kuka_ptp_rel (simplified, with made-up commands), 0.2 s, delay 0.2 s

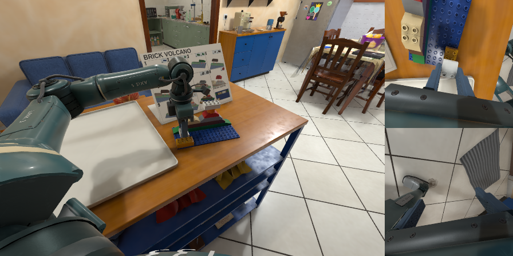R joints 28 52 -123 86 -127 32 -67, 6 -339 481, -43 0 -90, -69 -64 33, 110. L joints 83 58 -77 103 -93 97 0, 459 287 936, 1 0 -100, -70 -71 -1, 31. Torso joints 352. Base. Head 30 39. Camera 104 43 1291, 67 39 -63, 50 -86 0

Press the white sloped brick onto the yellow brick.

L: PTP_REL {A1 -0.53, A2 -0.01, A3 -0.27, A4 -0.03, A5 -0.42, A6 -0.64, A7 -0.04}
L: GRIP(23.8)
